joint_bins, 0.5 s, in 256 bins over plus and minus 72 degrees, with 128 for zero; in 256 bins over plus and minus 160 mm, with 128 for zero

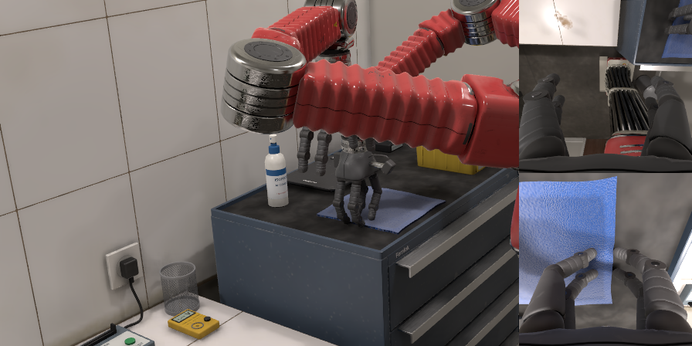R joints 104 15 -124 88 -75 61 155, 516 -59 16, 0 0 -100, -2 100 0, 23, tips 18 -20 147, 18 19 147, -18 19 147, -18 -20 147. L joints 109 45 -89 119 -73 96 -15, 397 165 234, 0 0 -100, 0 -100 0, 126, tips 18 74 147, 18 -74 147, -18 -74 147, -18 74 147. Torso joints 539. Camera -348 1178 629, 64 -70 -32, -75 -65 -8

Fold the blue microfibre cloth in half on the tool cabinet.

128 130 128 129 128 128 127 7 128 134 128 128 122 127 128 122 127 128 132 128 128 128 128 128 128 128 128 255 128 128 128 128 128 128 128 128 128 128 128 128 128
